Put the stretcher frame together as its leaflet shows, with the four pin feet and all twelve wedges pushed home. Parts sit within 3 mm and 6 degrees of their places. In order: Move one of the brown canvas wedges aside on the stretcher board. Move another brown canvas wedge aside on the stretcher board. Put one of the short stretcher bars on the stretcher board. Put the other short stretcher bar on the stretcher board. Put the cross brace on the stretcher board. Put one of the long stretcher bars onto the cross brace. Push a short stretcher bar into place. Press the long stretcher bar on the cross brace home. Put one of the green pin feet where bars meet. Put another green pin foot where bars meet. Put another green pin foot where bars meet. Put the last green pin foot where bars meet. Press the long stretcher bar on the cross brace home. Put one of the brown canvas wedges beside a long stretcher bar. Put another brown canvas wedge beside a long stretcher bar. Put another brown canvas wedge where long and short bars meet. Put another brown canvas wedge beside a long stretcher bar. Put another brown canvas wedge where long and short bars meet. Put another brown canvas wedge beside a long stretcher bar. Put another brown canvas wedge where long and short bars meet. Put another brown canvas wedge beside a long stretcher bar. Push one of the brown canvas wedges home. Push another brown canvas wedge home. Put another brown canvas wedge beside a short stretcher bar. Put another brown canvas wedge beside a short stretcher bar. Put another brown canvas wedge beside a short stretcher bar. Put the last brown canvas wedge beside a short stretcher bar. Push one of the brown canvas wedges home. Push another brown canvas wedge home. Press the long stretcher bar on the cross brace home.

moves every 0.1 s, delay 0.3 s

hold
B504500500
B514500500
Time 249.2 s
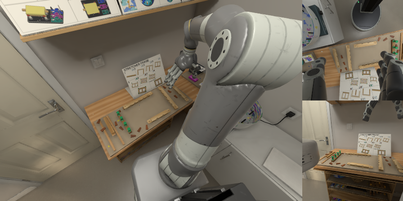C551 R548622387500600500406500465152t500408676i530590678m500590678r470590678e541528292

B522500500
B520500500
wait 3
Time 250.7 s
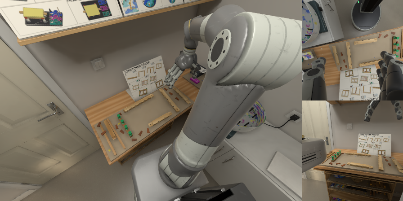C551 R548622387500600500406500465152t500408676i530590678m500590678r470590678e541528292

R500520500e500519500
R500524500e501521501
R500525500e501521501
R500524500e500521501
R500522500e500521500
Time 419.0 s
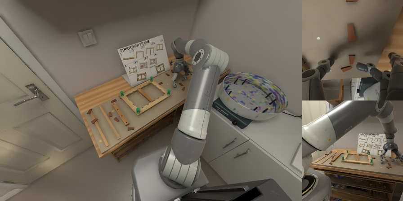C551 R562663428523596484580490559064t500433677i530608669m500520659r470608670e555566346

hold
Rt500508500
Rt500506500
Rt500506500
hold
hold
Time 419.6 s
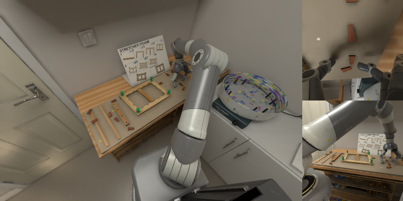C551 R562664428523596484580490559061t500438676i530622659m500522660r470624657e555566346

R500501500t500501500
hold
Rt500499500
Rt500488501m500499500
Rt500491501i500499500m500497499r500496504
Ri500497502r500493506
Ri500496503r500493506
Ri500499501r500494504
R500505499500499499500i500501499r500494504
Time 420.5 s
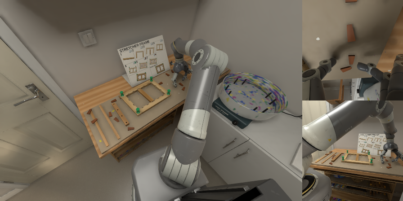C551 R562663428523596484580490559061t500438676i530622660m500522660r470624657e555566346

R500509499r500494504
R501515499500499499500r500494504
R502520499500498499500i500497502r500495504
R502521499i500495503
R501522498t500496501r500498501
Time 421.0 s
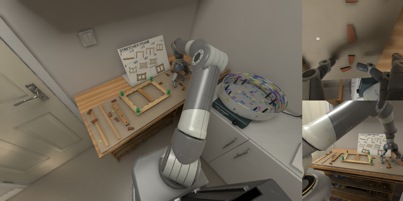C551 R562664429523596484580491559060t500437676i530615665m500520659r470613666e556567347

Ri500496503r500499500
R501520498i500497502
hold
hold
hold
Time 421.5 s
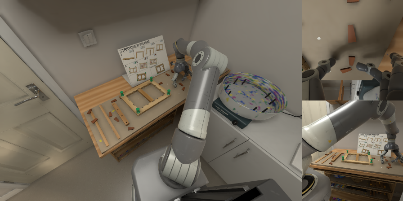C551 R562665429518597482580496560059t500437675i530610668m500520659r470608670e557569348

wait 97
R501518498
R501515498
R501510498
R501503498
R501499498
R501497498
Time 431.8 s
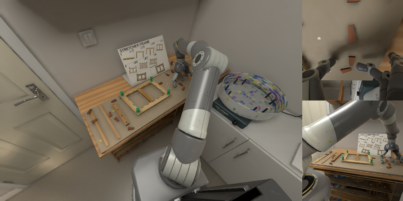C551 R562665429518597482580496560059t500437675i530608670m500520659r470608669e557568347

hold
R500499500
hold
Rt500497499i500517487m500503501r500516488
Rt500506499
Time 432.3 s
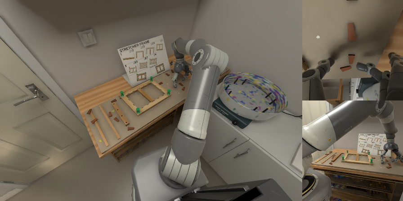C551 R563663428523596484579491560063t500433677i530608670m500520659r470608669e555566346

Rt500508499
R499500502r500505496
R497500504502500501500t500505500
R490501511505499504500t500505500
R482501522510497508500
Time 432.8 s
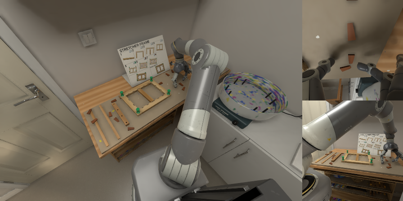C551 R563663428524596485579490560063t500436676i530623658m500522660r470623658e555565345

R474501532514496511500e513503497
R469501538517496513500t500500501e517505497
R468501540518495514500t500499500
R469501538518495514500t500498500
R475501531515496512500t500495500
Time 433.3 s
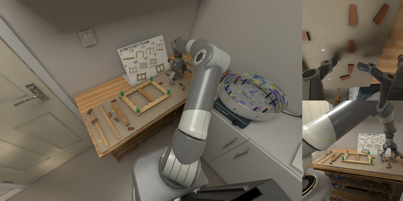C551 R553664440512599501578490562056t500443675i530624657m500522660r470625657e559567345

R484500520510498509500t500489501i500498502m500498499r500498502
R491501511506499505500i500494505m500497499r500494505
R495502505i500493506r500493506
Rt500496500i500492506r500493505
Ri500492506r500493505
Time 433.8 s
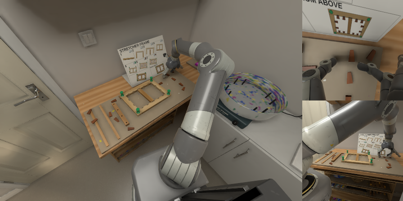C551 R540664456491597525575490565062t500437676i530624658m500522659r470624657e564571346

Ri500492506r500493505
Rt500498500i500493505r500493505
hold
Rr500496502
Rr500498501
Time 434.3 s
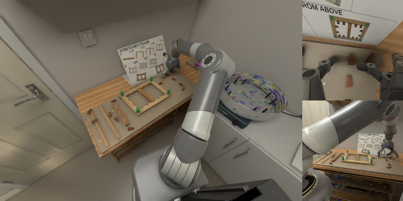C551 R539664457490596526575490565062t500435677i530611667m500520659r470613666e565571346

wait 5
R498505501501500500500
R498509501
R498515501
R498521501
R498523501
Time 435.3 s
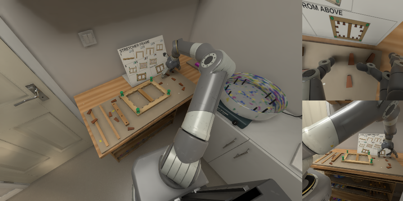C551 R539664457489596526575491566062t500435677i530608669m500520659r470608669e565572346

R498523501m500499500
hold
hold
hold
hold
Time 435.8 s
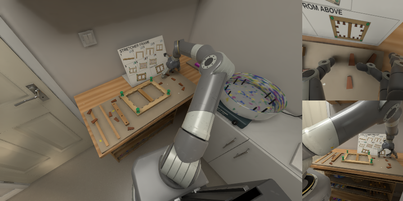C551 R539665458485596524575495566060t500436676i530608669m500519659r470608669e566574348

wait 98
R499519501
R499517502
R499511502
R498504501e497492496
R498500501
R498498501
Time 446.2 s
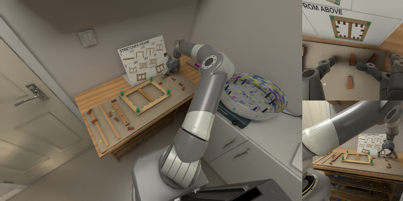C551 R539665457484596524575496566060t500436675i530608669m500519659r470608669e566574347

hold
hold
R500500500501500499500
hold
hold
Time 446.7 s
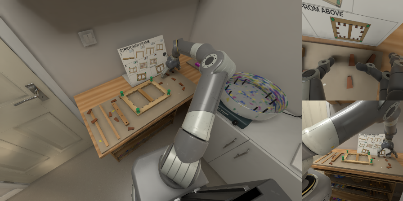C551 R539663457489596526575491565062t500433677i530608669m500519659r470608669e566572345

hold
hold
hold
hold
hold
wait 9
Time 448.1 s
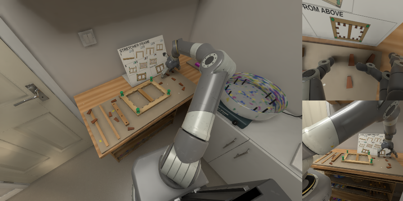C551 R539663457489596527575490565063t500433677i530608669m500519659r470608669e565571345

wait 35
R500499499
R500496498t500503500i500499500m500498499
R501488497t500507500i500496502m500494497r500496503
R501481494500502500500t500507500i500493504r500492504
R501480488499506499500t500496499i500518487m500506502r500517487
R501484482498511499500t500502499
R502490477497517499500t500503499m500507503
R503497473496522499500t500502500
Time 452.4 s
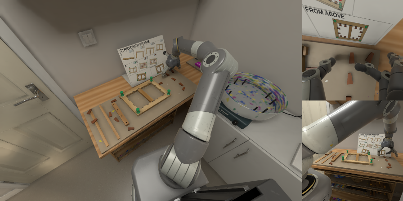C551 R539659455490596527576490564053t500438677i530605671m500514656r470604671e565568343

R502500472496524500500t500499500
R503501471495524500500t500498500e490483487
R503500470495524500500t500501500e491485488
R503500471495525500500
R503501471495525500500t500503500
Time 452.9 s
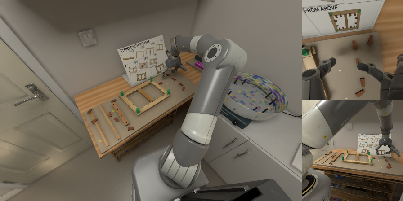C551 R541654441501597523595492531061t500438676i530624657m500522660r470624657e559554333

R502501471495524501500
R503501471495524502500t500502500
R504500471496525502500t500502500
R504501471496525502500e497491488
R503501471496524503500t500492500m500498499r500500501
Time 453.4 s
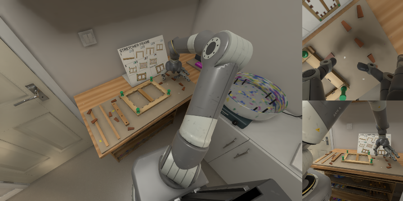C551 R542655426507599514599494490059t500440676i530624657m500522660r470624657e555547327

R504501471496524503500t500496501i500494505m500494498r500497503
R504501471497524503500t500501501i500493506m500491496r500493506
R503501472497523504500i500492506r500493506
R504502475497521503500t500504500i500492506r500492506
R503504482498515502500t500503500i500492506r500492506
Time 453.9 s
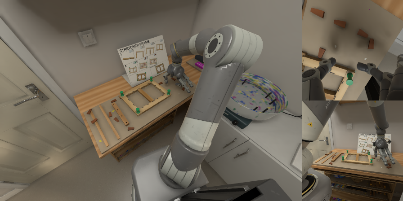C551 R544655410507600504583497445060t500437676i530623658m500520659r470624658e552541320

R501505489499509502500i500492505r500492506
R501504495499504501500i500492505r500492505
Ri500492505r500492505
R500501500i500492505r500492505
Ri500492504r500492504
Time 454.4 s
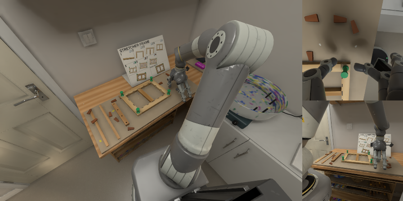C551 R546657398502600499560498420048t500442677i530610668m500513656r470612667e550537314

hold
Ri500496502r500496502
Ri500497501r500495502
Ri500497501
Rr500497501
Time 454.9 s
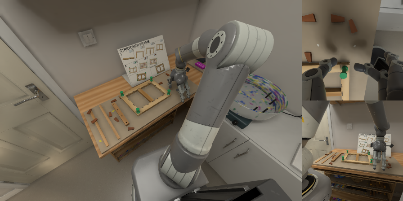C551 R546658398501600499560498420048t500442677i530598675m500513656r470599674e550538314

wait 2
Rt500499500
Rt500496501i500506497m500510510r500506497
Rt500483502i500516491m500541524r500519490
Rt500470500i500523487m500565522r500522487
Rt500474499i500518488m500562509r500519487
Rt500483497i500514489r500514489
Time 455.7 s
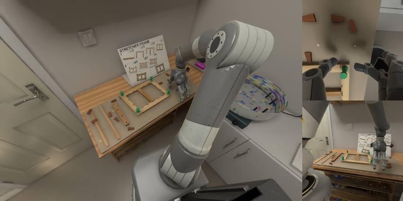C551 R546658398501600499560498420051t500441677i530595676m500515659r470596676e550538314

Rt500492498i500506495m500516497
Ri500508493
Ri500507493
Ri500504496
R502501498i500504496
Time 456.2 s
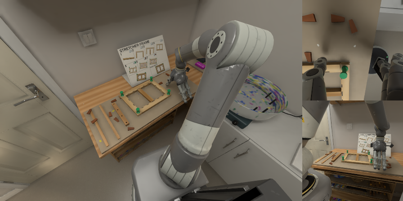C551 R546658398502600499560498420152t500409676i530618663m500589679r470623658e550538314

R504502494
R508502488e504497492
R511503484
R513504482
R512504482
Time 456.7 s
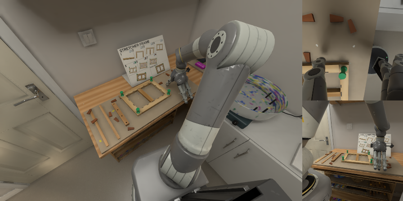C551 R547658397502600499560498420152t500407676i530622660m500591679r470624657e551537313

R512504482
R511505483
R507508487
R501510493
R497508495
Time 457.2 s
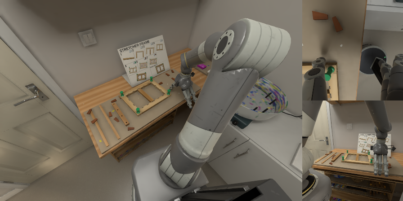C551 R554660386501600499560498420152t500407676i530622660m500591679r470624657e551534306

R494505496
R493502495
R493500495
R494500496
R494500497
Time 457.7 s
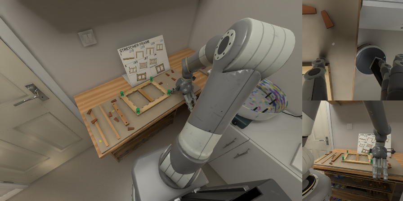C551 R554664383501600499560498420152t500407676i530622660m500591679r470624657e551534306

R495500497
R496500497
Rt500501499
hold
hold
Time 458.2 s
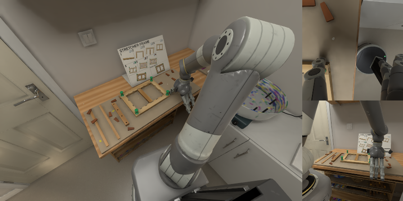C551 R551664381502600499560498420152t500407676i530622660m500591679r470624657e549533305

hold
R502498502t500499500
R505496504
R508491505
R511485507t500502501i500503497m500498500e504499496
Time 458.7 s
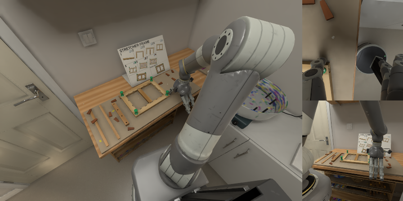C551 R550664380502600498560498420152t500408675i530622660m500591679r470624657e549533304

R512480509t500505502i500502498m500494502r500499501
R511480509t500504500i500503497m500497499r500500499
R506488506t500511500m500490499
R501496503t500510499r500501499
R497501505499500501500t500510499m500490499
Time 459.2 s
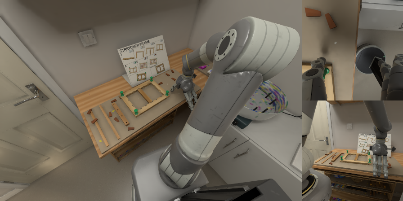C551 R555658384502600499560498420152t500409676i530621660m500588679r470625657e550533303

R494501508t500507499m500489499
R492502511499500501500t500506500m500489500
R491502511498500501500t500506500m500488500
R491502512498500501500t500507500m500488500
R491502512498500501500t500508500m500488500
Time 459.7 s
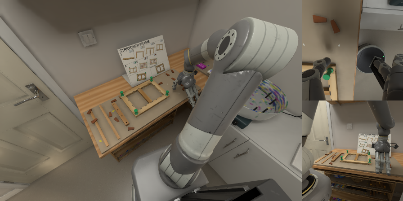C551 R555655387501600498560498420127t500423676i530621660m500573678r470625656e551534305

R491501512499500502500t500508500m500488500
R491501512499500502500t500509500m500488499
R491502512499499501500t500509500m500488494
R491502513498499501500t500509500m500488489e506509513
R491502513t500510500m500487484
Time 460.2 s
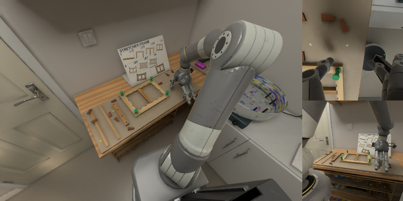C551 R550656393498600494560496420099t500433676i530621660m500555678r470625657e553537312

R491502512499500502500t500510500m500489488
R490502511498500502500t500509499m500490494
R491502512t500511491m500491498
R491502513499500501500t500512487m500494500
R491501512498500502500t500512484m500495500
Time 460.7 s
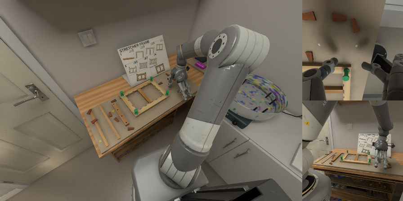C551 R544657401495599491561495421062t500447676i530621660m500532661r470625657e555543321

R491502512t500511489
R491503512499499501500t500508494
R490502512499499501500t500507499
R491501512498500501500t500505500
R491501512498500502500t500506501
